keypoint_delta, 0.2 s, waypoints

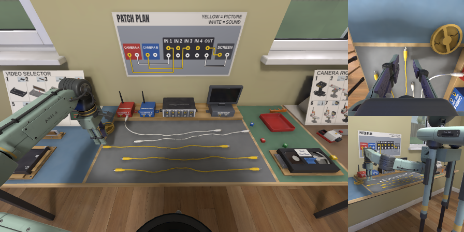R -323 473 401, 0 100 1, -1 -1 100, 34. Base. Head 0 41. Camera 551, 0 66 76, 100 0 0

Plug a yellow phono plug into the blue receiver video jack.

R500516499500500514500500486 B500500500
